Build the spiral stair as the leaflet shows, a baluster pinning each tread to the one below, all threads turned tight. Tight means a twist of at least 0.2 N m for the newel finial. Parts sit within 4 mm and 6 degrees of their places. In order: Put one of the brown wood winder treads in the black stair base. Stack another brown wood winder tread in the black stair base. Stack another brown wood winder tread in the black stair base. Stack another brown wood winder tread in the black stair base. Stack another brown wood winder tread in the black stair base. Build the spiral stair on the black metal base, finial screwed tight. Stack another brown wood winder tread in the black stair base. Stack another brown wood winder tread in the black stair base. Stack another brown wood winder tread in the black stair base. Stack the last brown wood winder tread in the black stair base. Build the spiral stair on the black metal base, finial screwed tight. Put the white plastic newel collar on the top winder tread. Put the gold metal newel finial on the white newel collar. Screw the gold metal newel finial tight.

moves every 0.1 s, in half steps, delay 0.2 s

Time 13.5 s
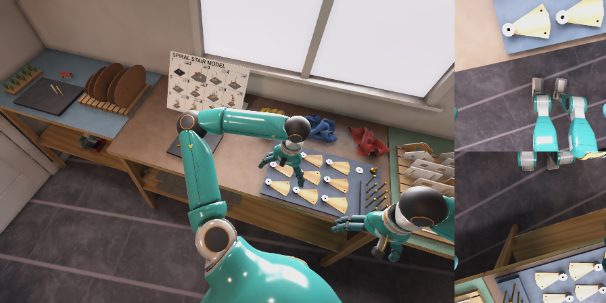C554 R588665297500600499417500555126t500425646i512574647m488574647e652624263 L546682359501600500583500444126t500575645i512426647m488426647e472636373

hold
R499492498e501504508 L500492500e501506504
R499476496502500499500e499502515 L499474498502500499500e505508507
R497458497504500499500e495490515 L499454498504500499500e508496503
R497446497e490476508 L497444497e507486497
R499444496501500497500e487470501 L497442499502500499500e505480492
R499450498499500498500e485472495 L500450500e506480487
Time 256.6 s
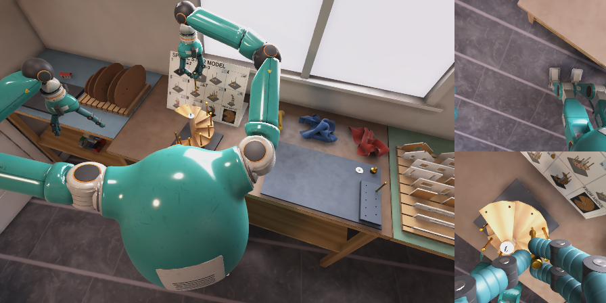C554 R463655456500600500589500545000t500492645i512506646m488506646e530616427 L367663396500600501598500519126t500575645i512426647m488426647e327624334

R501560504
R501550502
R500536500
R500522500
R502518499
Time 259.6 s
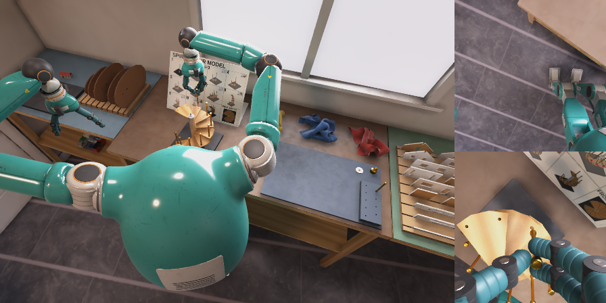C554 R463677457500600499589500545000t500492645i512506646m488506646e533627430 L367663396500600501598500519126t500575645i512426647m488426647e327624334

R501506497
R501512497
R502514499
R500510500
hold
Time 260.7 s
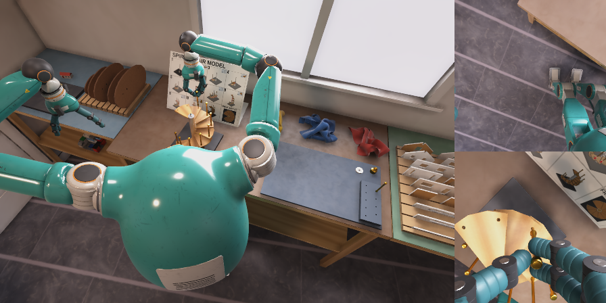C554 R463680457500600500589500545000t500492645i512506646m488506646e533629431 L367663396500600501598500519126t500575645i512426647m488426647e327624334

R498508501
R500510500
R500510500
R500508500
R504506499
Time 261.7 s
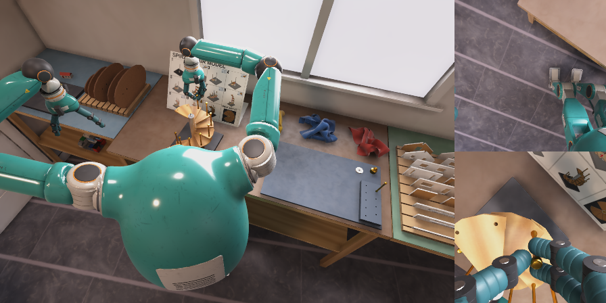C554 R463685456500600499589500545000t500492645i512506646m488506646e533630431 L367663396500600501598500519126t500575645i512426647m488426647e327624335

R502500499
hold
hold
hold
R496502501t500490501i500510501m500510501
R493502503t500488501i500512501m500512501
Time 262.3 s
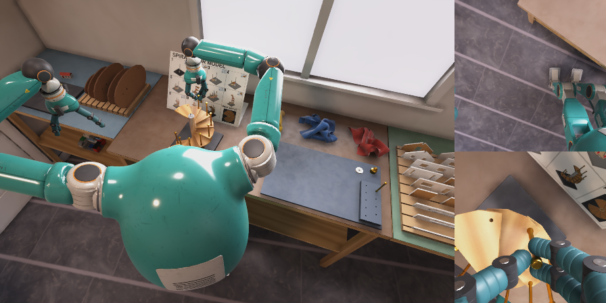C554 R465685456500600499589500545000t500492645i512506646m488506646e535630431 L367663396500600501598500519126t500575645i512426647m488426647e327624334

hold
R498500501i500505500m500505500
Rt500499500
hold
R500498500
R499482498
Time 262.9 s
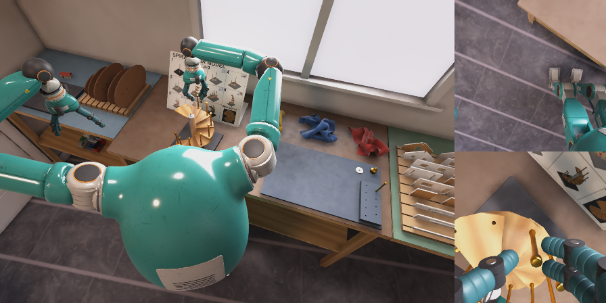C554 R464685456500600499589500545020t500481646i512518647m488518646e534631431 L367663396500600501598500519126t500575645i512426647m488426647e327624335

R499462498
R507446497502500499500
R519442495
R545456489500504500500
R574482480498508501500
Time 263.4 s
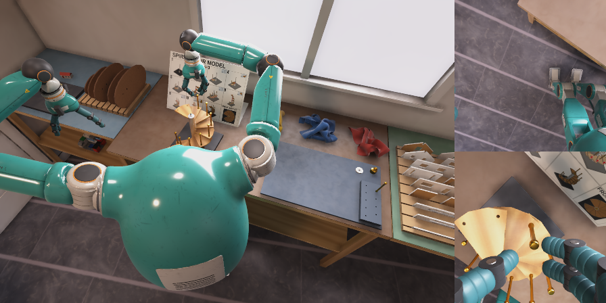C554 R465676456500600500589500545020t500481646i512518647m488518646e534627430 L367663396500600501598500519126t500575645i512426647m488426647e327624335

R599502474500512500500
R618512471500514500500e612498452
R624518467500514500500
R624522465500514500500
R622524465499512498500
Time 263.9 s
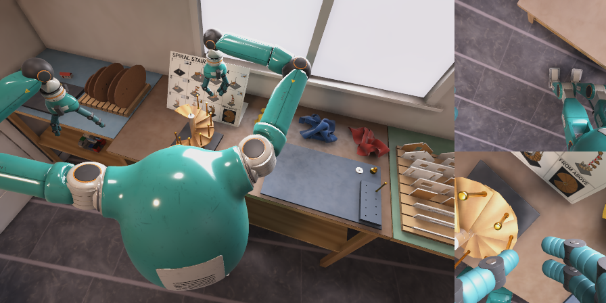C554 R489674450500600501593500536020t500481646i512518647m488518646e555625423 L367663396500600501598500519126t500575645i512426647m488426647e327624334

R624524465497512499500
R621522464498514501500
R620522462500514500500
R620522460499514498500
R621524457499514498500
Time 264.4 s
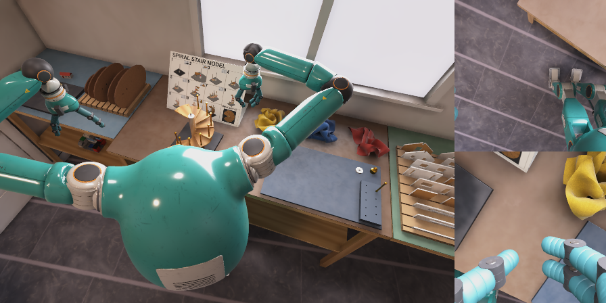C554 R522680440499600501597501524020t500481646i512518647m488518646e582626400 L367663396500600501598500519126t500575645i512426647m488426647e327624334

R620524455499512498500
R619522452500512500500
R618522450500514500500e515482385
R617522448499514498500e506486395
R615522447499514498500e498488402
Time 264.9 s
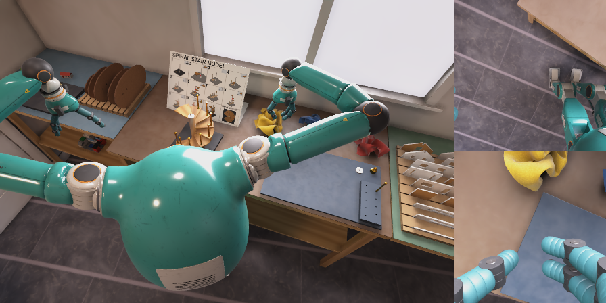C554 R555687428499600501599501512020t500481646i512518647m488518646e595621368 L367663396500600501598500519126t500575645i512426647m488426647e327624334

R616524444499514498500e492488409
R613524443500512500500
R612522441500512500500
R611522437499514498500
R610522436499514498500e486500448
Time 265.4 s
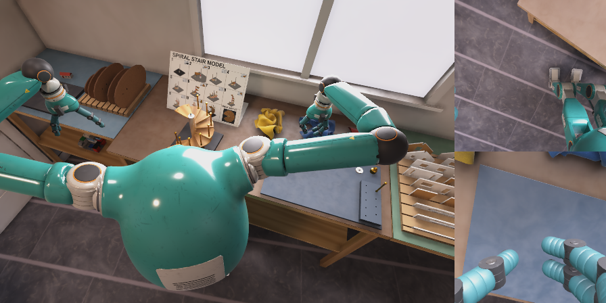C554 R586693413499600500600501499020t500481646i512518647m488518646e594618342 L367663396500600501598500519126t500575645i512426647m488426647e327624334

R609522434500514500500e489506455
R609524434500514500500e493506464
R607522433501514497500e494506474
R606522431499514498500e497510482
R604524430499512498500e500506494
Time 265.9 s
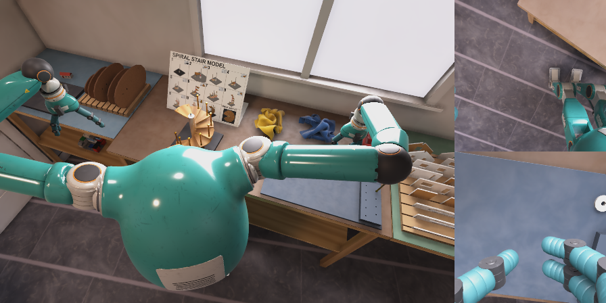C554 R613698397499600501599501487020t500481646i512518647m488518646e591618328 L367663396500600501598500519126t500575645i512426647m488426647e327624334

R601524428500512500500e501490513
R603522428499514498500e506492526
R602522430499514498500e513514523
R581524445501510497500
R559526458501508497500
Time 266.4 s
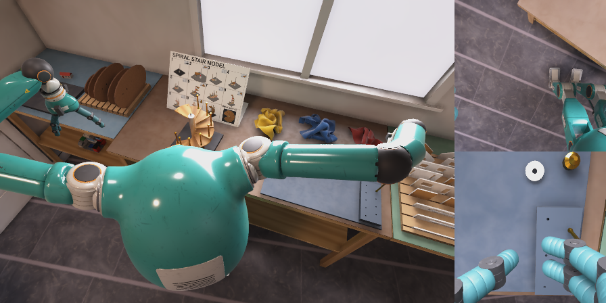C554 R644705375499600500596501474020t500481646i512518647m488518646e591618329 L367663396500600501598500519126t500575645i512426647m488426647e327624334

R532516477
R510504494
hold
hold
R501522504498500501500
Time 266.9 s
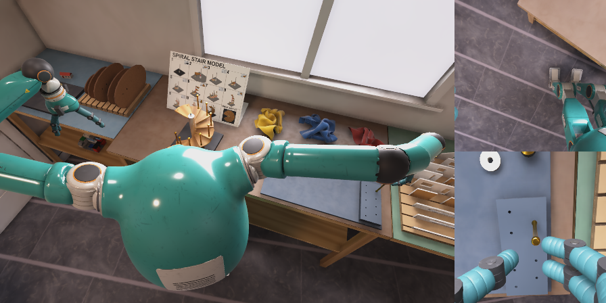C554 R655709368500600501595500469020t500481646i512518647m488518646e594624332 L367663396500600501598500519126t500575645i512426647m488426647e327624334

R505544507
R504550509498500501500
R501542504
R500526500
R500508500
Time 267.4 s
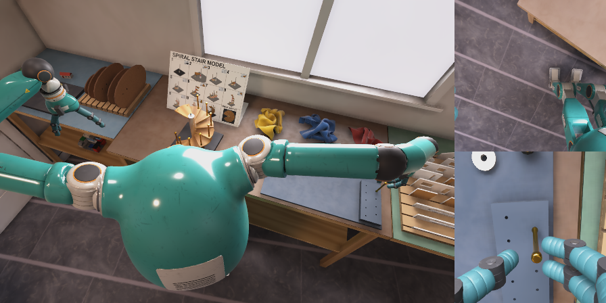C554 R655718369500600499595500469020t500481646i512518647m488518646e596627336 L367663396500600501598500519126t500575645i512426647m488426647e327624334

hold
hold
Rt500509500i500494501m500494501
Ri500494500m500494500
Rt500510499i500493500m500493500
Ri500492498m500492498
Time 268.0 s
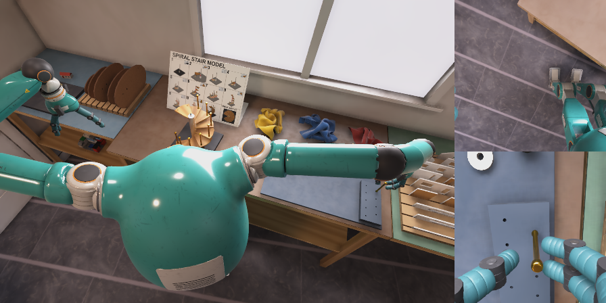C554 R655720369500600499595500469018t500483646i512517647m488517647e597629337 L367663396500600501598500519126t500575645i512426647m488426647e327624334

hold
hold
hold
Ri500499500m500499500
hold
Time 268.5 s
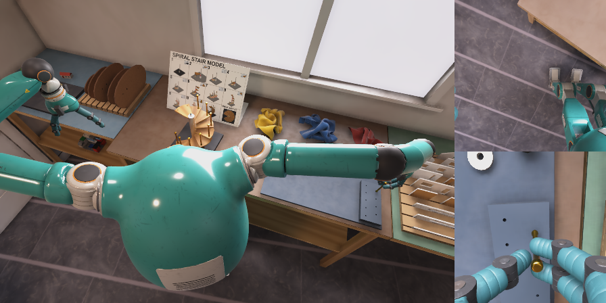C554 R655720369500600499595500469000t500493645i512507645m488507645e597629337 L367663396500600501598500519126t500575645i512426647m488426647e327624334

hold
R500494500
R500484500
R500476500
R498470501
R498460501
R494452502
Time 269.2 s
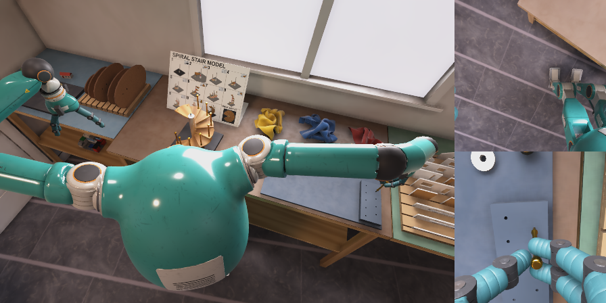C554 R656716369500600499595500469000t500493645i512506645m488506645e596627336 L367663396500600501598500519126t500575645i512426647m488426647e327624334

R469452521500496500500
R437456542500492500500
R413460558500490500500
R402464564501488502500
R397466566501488502500
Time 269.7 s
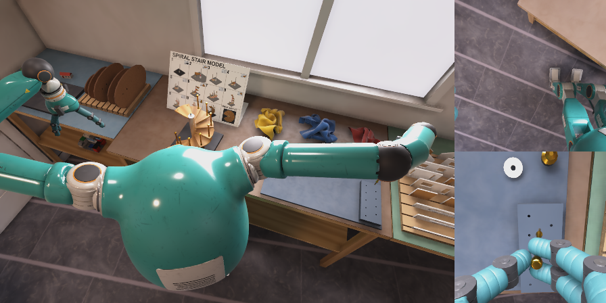C554 R646704375501600499596499473000t500493645i512507645m488506645e593620332 L367663396500600501598500519126t500575645i512426647m488426647e327624334

R395466567501488502500
R395466567500488500500e492484501
R396466564500488500500
R394466565501488502500
R394468563499488503500
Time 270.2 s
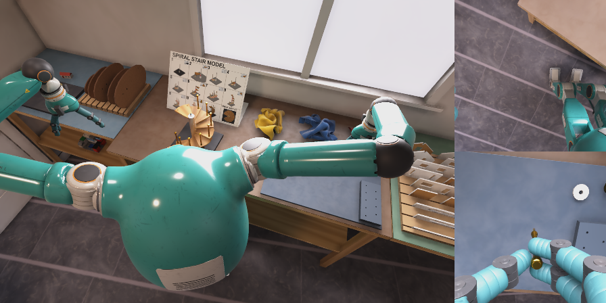C554 R618694393501600500599499484000t500493645i512506645m488506645e588611329 L367663396500600501598500519126t500575645i512426647m488426647e327624334

R391466562499488503500
R393466561501490502500e511506534
R392466559501490502500e517512543
R390466558501488502500
R388466554501488502500
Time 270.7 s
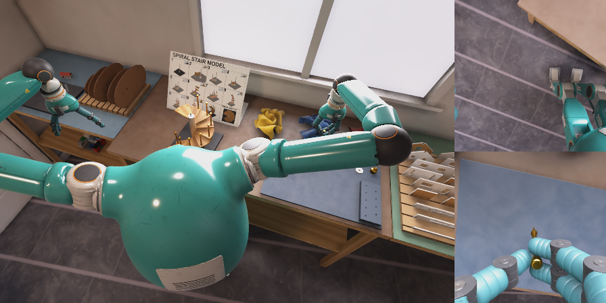C554 R589685410501600500600499494000t500493645i512506645m488506645e589610336 L367663396500600500598500519126t500575645i512426647m488426647e327624335

R389468552501488502500
R389466552501488502500
R387466551499488503500
R385468547499488503500
R384466545501488502500
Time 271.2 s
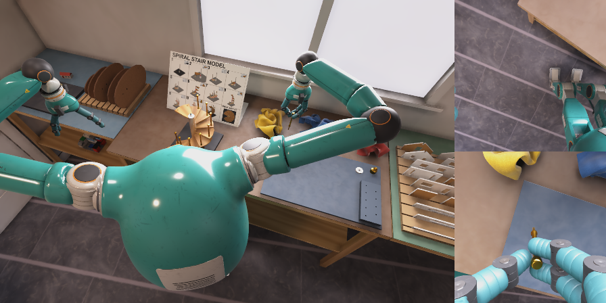C554 R558676424500600500600500506000t500493645i512506645m488506645e593614355 L367663396500600501598500519126t500575645i512426647m488426647e327624335

R384466545500488500500e473550639
R384466543500488500500
R380466540500488500500
R382468538499488503500e421504612
R381468536501488502500e414470587
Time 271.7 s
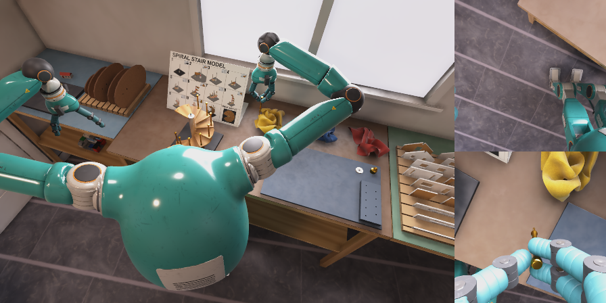C554 R527666436500600500598500517000t500493645i512506645m488506645e588627391 L367663396500600501598500519126t500575645i512426647m488426647e327624334

R382466533500488500500e407452570
R379464532500488500500e400450563
R379466532501488502500e397446549
R379466532501488502500e393458544
R381466529503488501500e387464535
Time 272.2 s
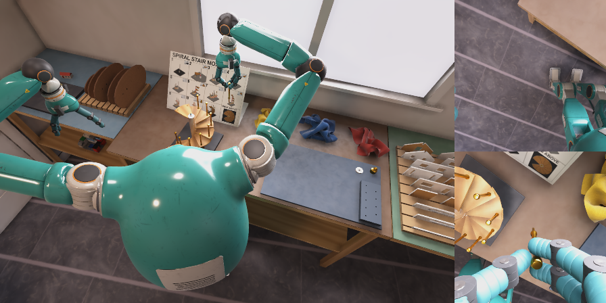C554 R495657446501600499596500528000t500493645i512506645m488506645e563620415 L367663396500600500598500519126t500575645i512426647m488426647e327623334

R381478529501488502500e384468526
R382486529501488502500e385478519
R402510523503490501500
R426532518503490501500
R451550513501492502500
